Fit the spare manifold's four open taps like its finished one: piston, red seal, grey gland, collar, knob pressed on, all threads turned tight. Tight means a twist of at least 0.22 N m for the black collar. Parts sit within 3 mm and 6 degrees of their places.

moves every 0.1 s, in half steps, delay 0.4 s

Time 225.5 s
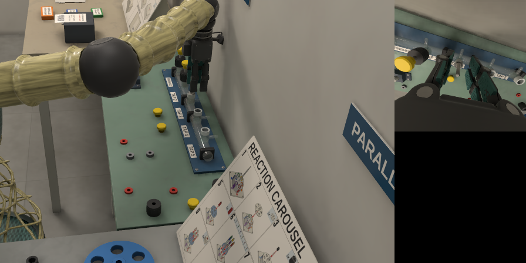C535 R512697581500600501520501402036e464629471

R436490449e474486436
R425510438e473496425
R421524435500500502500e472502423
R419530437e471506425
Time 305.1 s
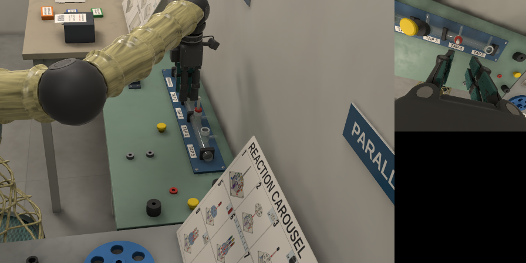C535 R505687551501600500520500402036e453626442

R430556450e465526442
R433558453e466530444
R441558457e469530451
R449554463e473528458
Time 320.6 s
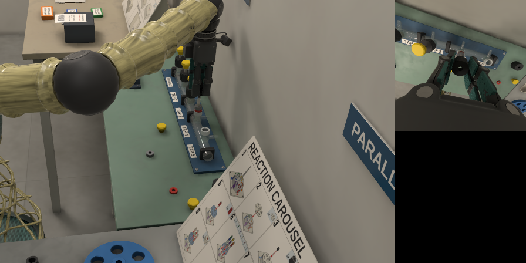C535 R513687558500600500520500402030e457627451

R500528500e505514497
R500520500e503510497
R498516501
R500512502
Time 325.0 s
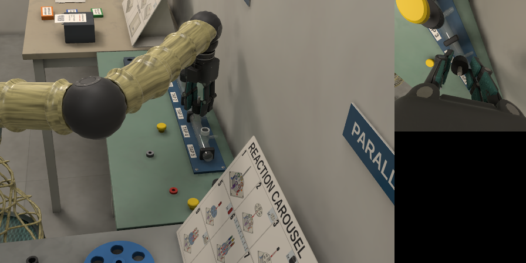C535 R514702557500600500588500453039e460638449

R500500500500418500487e502514499
R500498502500464500500
R500500502500526500500
R500500502500570500500e500492502
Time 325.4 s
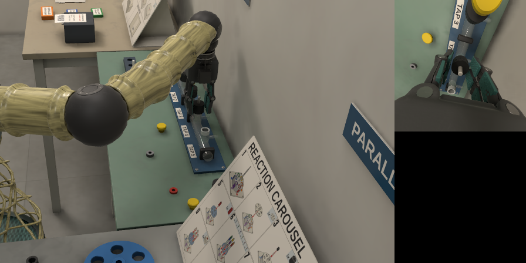C535 R514701557500600500596500527039e461642449

R500500502500592500500
R500500502500600500495e496482501
R500500502500602500500e497484503
R500500502500600500500e497484503
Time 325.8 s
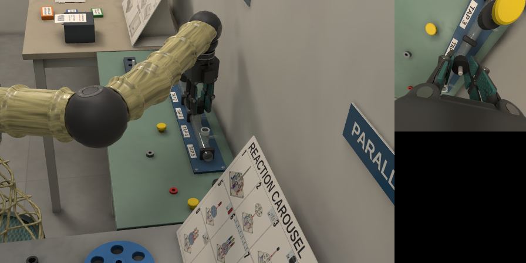C535 R514701557500600500594500535031e461643449

R501500502500600500500e497480505
R501500502500602500500e497480505
R501500502500602500500e497482505
R502500500500604500500
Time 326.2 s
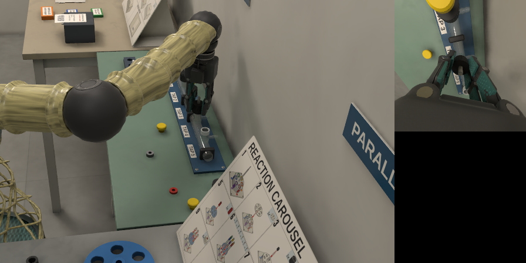C535 R514701557500600500596500472031e461640449

R502500500500606500500e495476505
R502500500498606500500e495480505
R502500500500606500500
R502500500500606500500e494476507
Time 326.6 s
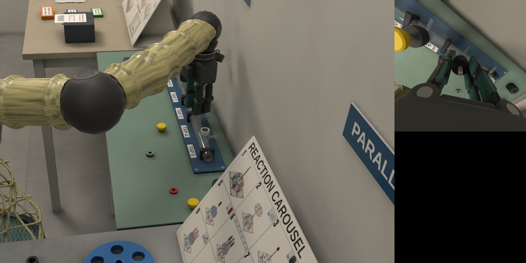C535 R514701557500600500541500409031e460636450

R502500500498604500500
R502500499498604500500e494474509
R502500499498606500500
R500500498498606500500e491470510
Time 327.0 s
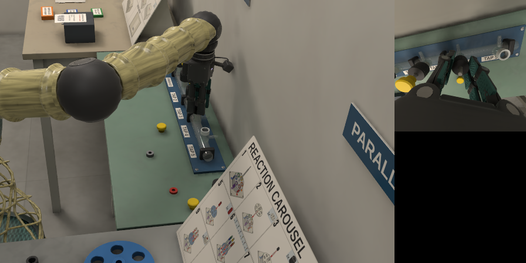C535 R514701557500600500463500407031e458630451

R500500498498598500500
R500500498498586500500e493476511
R500500498498560500500
R500500498500528502500
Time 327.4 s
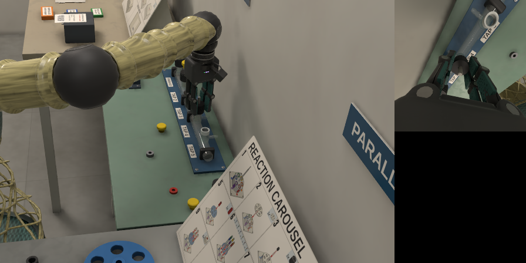C535 R514701558500600501412501453030e457624453

hold
hold
R500500498498468500510
R500500498498434500508e506518493
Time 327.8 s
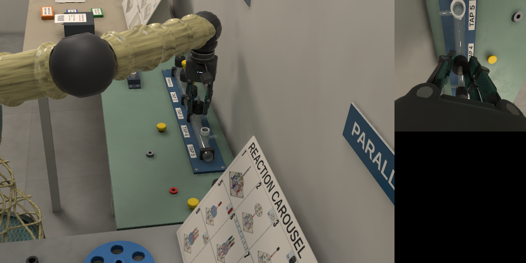C535 R514701558501600500401501515030e455620454

R500500498500412502500e509532488
R500500500500400502500e509532488
R500500500500396500500e509530490
R498498501500396500500e508528492
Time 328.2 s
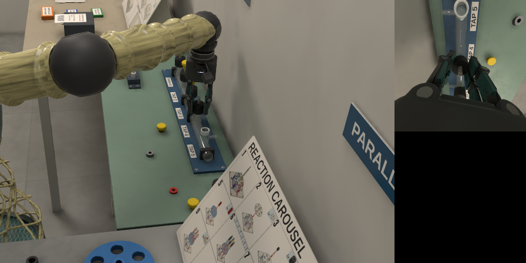C535 R514701557501600500400501501037e455619455

R500500500500396500500
R500500500500394500500e508526494
R500500502500394500500e508530492
R500500500500396500500e508530494
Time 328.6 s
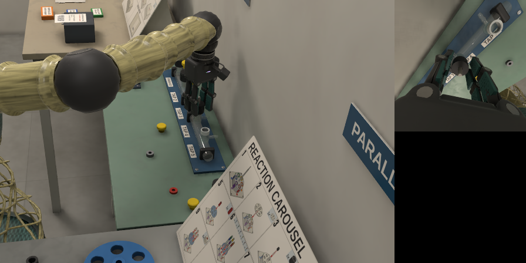C535 R514701557500600500426500432039e457626452

R500500500500396500500
R500500500500394500500e505520497
R498500500500396500500e505524495
R500500502500398500500e505524495
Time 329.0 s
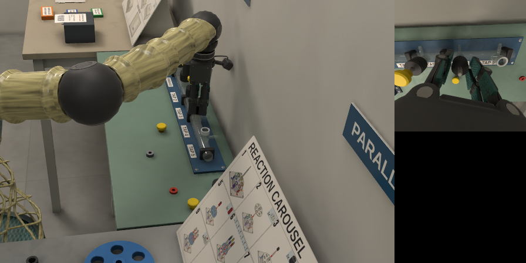C535 R514701557500600500497500400039e459632450

R500500502500400500500
R500500502500400500500e504518499
R500500500500400500500e505522497
R500500500500400500500e505522497
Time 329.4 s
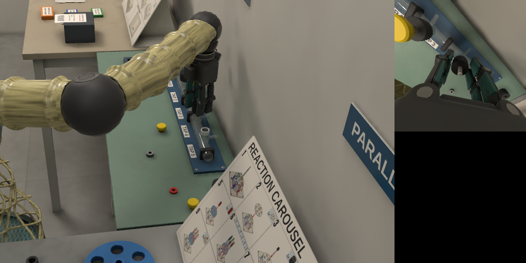C535 R514701557500600500569500428039e460637449

R500500500500402500500
R500498502500410500500e502514499
R500498502500428500487
R500502500500482500500
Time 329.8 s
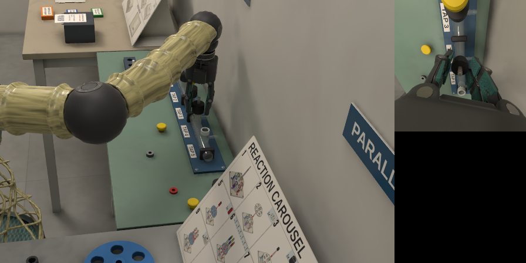C535 R514701557500600500600500496039e461641449

R498500500500542500500e500498500
R500500500500578500500
R500500500500594500500e497482503
R500500502498600500500e497484503
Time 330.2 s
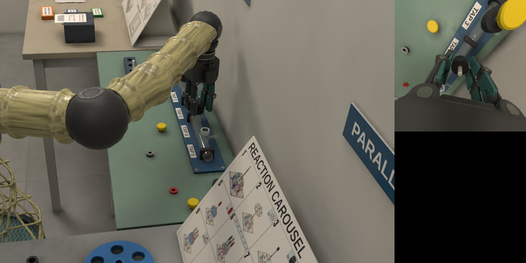C535 R514701557500600500586500551032e462644449

R500500502498600500500e497484503
R500500502500600500500e497484503
R500500500500600500500
R502500500498602500500e495476505
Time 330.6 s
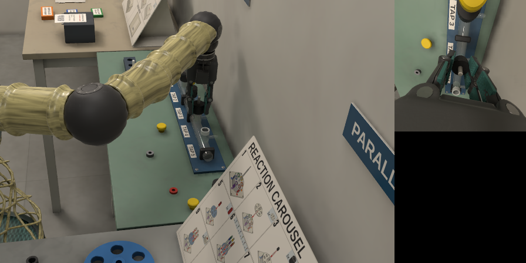C535 R514702557500600500600500494030e461642449

R502500500498604500500e497482505
R502500500500604500500
R502500500500604500500e495476505
R502500500498606500500e495480505
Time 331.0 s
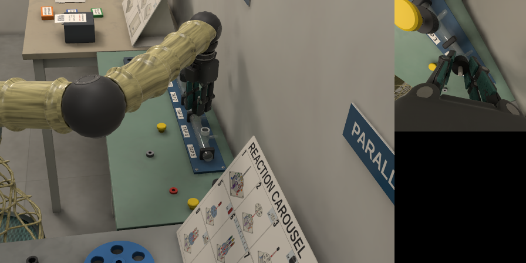C535 R514702557500600500568500427030e460638449

R502500500498606500500e495478505
R502500500498606500500
R500500500498604500500e492472506
R500500500498604500500
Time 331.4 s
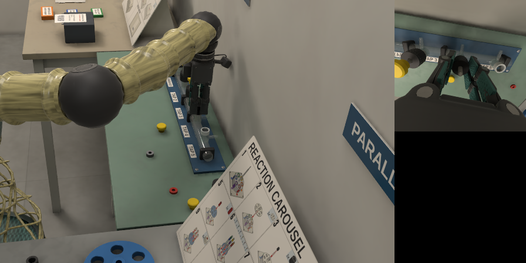C535 R514702557500600500496500400030e459633450

R500500498498606500500e493472511
R500500500498604500500
R500500500498594500500e493474511
R500500500498578500510
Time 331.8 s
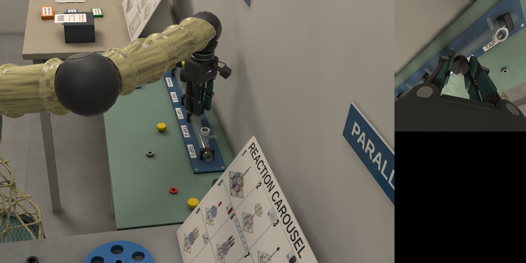C535 R514702557500600501426501433030e458628451

R500500498500526502508
R500500500500464502500e503514495
R500500500500422500500e508528492
R500500500500404500500e509530490
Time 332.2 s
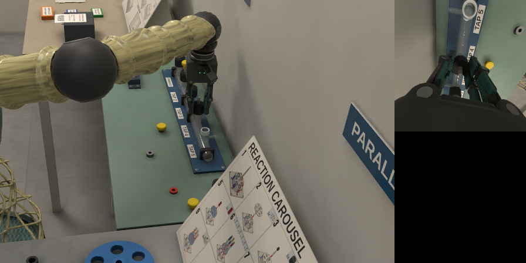C535 R514702557501600500400501501030e456621454

R500498500500396500500e509530490
R500500500500394500500
R500500500500394498500e506526491
R498500501500396500500
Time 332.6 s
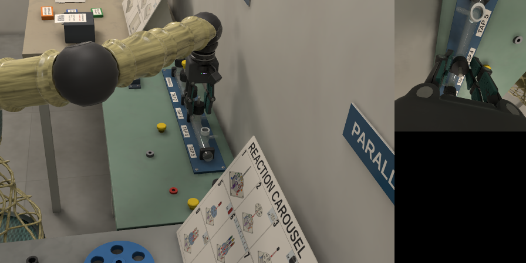C535 R514702557500600500405500470039e456623453

R500500502500396500500e507526496
R501498502500396500500e508528494
R500500500500396500500e507526496
R500500500500396500500e505522495
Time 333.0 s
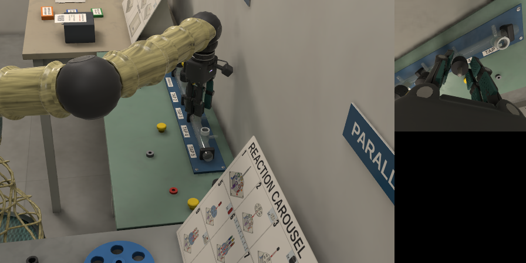C535 R514702557500600500455500411039e458629451

R498502500500396500500e505524495
R500500500500398500500
R500500500500398500500e505522497
R500498502500400500500
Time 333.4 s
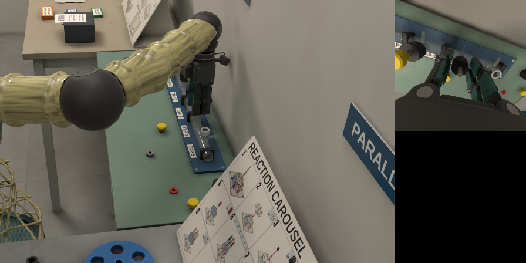C535 R514702557500600500532500405039e460634450

R500500500500400500500e504518499
R500498502500400500500e504518499
R500500502500400500500e504518499
R500500500500408500500e503516497
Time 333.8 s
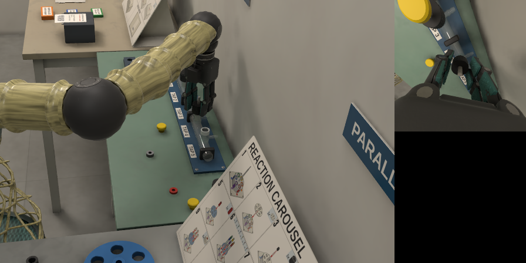C535 R514702557500600500590500455039e461639449

R498500500500420500500
R498500500500448500500e502508500
R500500502500478500500
hold
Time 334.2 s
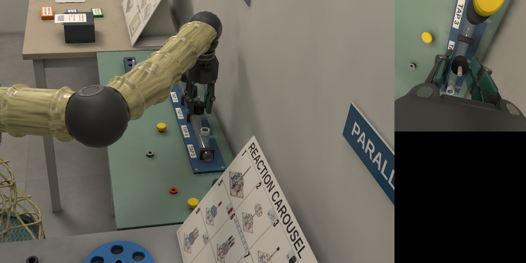C535 R514702557500600500596500529039e461643449

hold
R500498500500532500487
R500500500500564500500e498492500
R500500502500584500500
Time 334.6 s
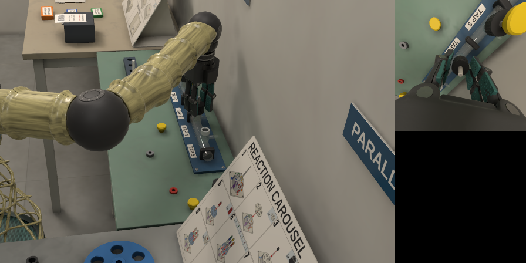C535 R514702557500600500582500558039e462645448

R500500500500596500500e498488501
R500500502500600500500
R500500500500600500500e497484503
R500500500498600500500e497484503
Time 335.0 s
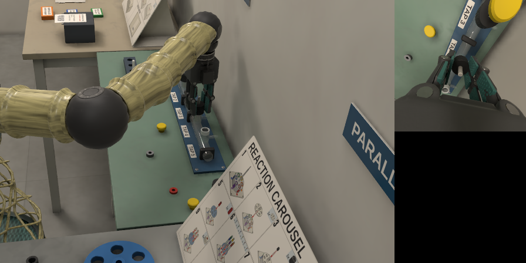C535 R514702557500600500593500537031e461644448

R500500500500600500500e497480505
R502500500500600500500e497480505
R502500500498600500500e497482505
R502500500498602500500
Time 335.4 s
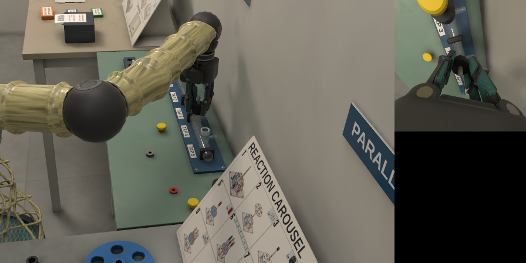C535 R514702557500600500590500456030e461640449

R502500500500604500500e495476505
R502500500498604500500e495480505
R502500500498604500500e494476507
R502500500498604500500e494474507
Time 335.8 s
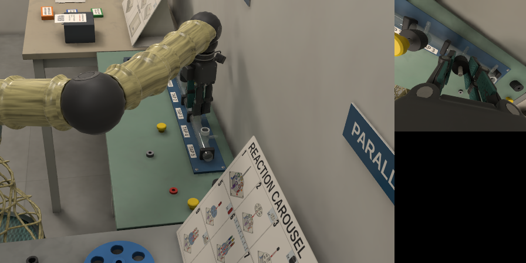C535 R514702557500600500534500406030e460636450

R500500500498606500500e494474507
R500500500498606500500
R500500498498604500500e491470510
R500500500498604500500e493474511
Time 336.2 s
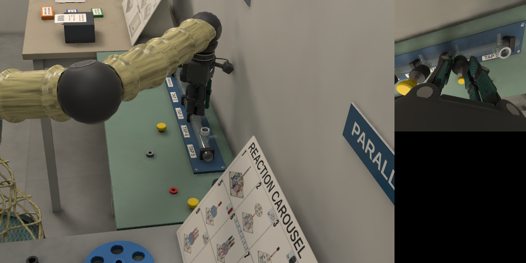C535 R514702557500600500457500410030e459631451

R500500498498594500500
R500500500498578501510e493476511
R500500500498526501508
R500500498500464500500e503510497
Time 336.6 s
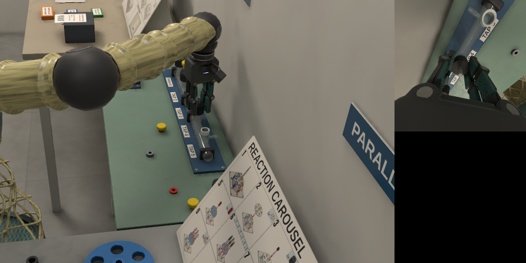C535 R514702557501600501409501458030e457625452

R500500500500422500500e507524489
R500500500500404500500e509530490
R500500500500396500500e508528492
R500500500500394500500e508528492
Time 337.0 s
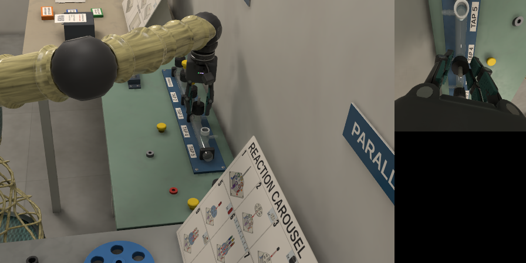C535 R514702557500600500400500502039e456621454

R500498502500394500500e508528494
R500500502500396500500e506524493
R500500500500396500500e506524493
R498500500500396500500e506524493
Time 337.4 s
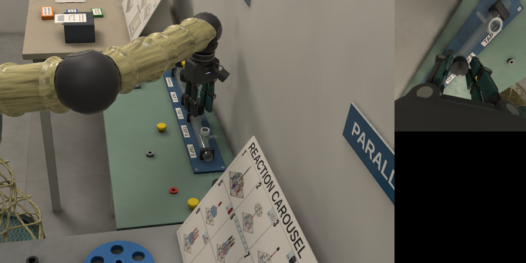C535 R514702557500600500424500435039e457627452

R500502500500396500500e505524495
R500500500500398500500e505522495
R500500500500400500500e507524498
R500498502500400500500
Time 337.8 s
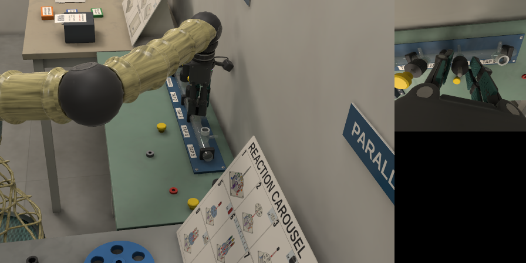C535 R514702557500600500493500400038e459632450

R500500502500400500500e505522497
R500498502500400500500
R500500500500400500500e503518497
R500500500500400500500e503522495
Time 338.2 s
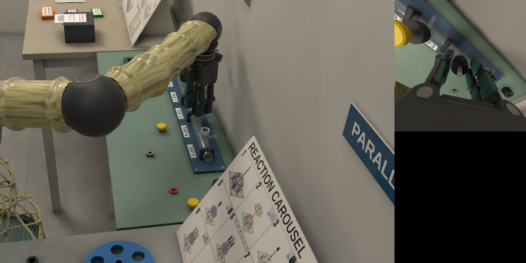C535 R514702557500600500565500424038e460637449

R500502500500400500500
R500500502500406500500e502512499
R498498501500418500487
R500500500500464500500e500506498
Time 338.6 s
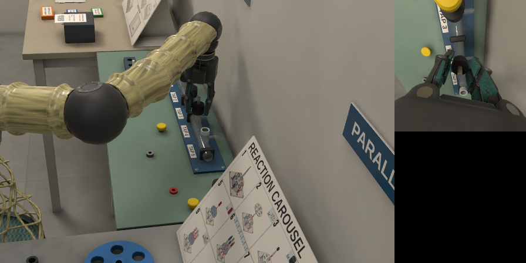C535 R514702557500600500598500480039e461641449

R500500500500526500500e500500500
R500500500500570500500e498494500
R500500500500592500500
R500500500500598500500e498486501
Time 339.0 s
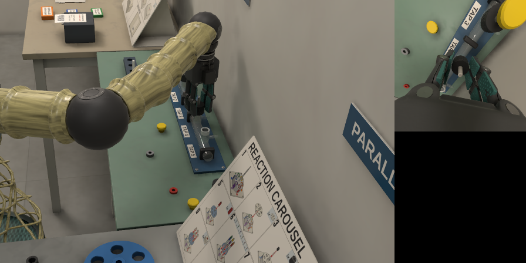C535 R514702557500600500588500548035e462644449

R500500500500600500500
R500500500500600500500e497482503
R500500500498600500500e497484503
R500500500498602500500
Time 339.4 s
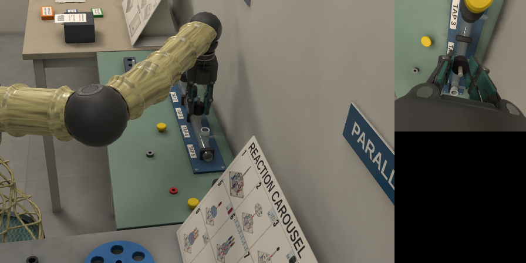C535 R514702557500600500600500509031e461642449

R502500500498602500500e496478507
R502500500498600500500
R502500500500600500500e497482505
R502500500500604500500
